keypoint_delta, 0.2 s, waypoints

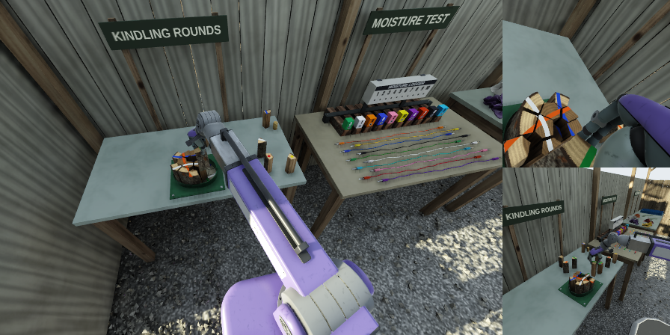R -226 623 627, 2 100 1, -69 1 72, 33, tips 17 21 122, 24 69 123, 8 70 123, -8 29 64, -17 31 56. Base. Head -12 50. Camera 874, 0 77 64, 100 0 0

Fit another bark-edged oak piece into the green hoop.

R500525497489501514509500493t504537485i498482495m498479491r500500499l501500501 B500500500
